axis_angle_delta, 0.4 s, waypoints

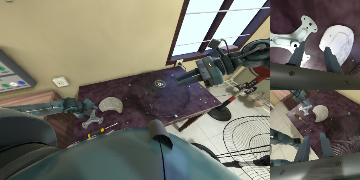R 420 -114 1132, 0 77 -64, 100 0 0, 24. L 357 367 814, 38 -6 -92, 83 -43 36, 44. Base. Head 11 49. Camera 106 16 1395, 65 13 -75, 20 -98 0

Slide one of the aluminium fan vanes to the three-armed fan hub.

left position: 2.9 -0.7 0.2; rotation: -0.30 0.20 0.93 33.9
head: 0.0 -0.2
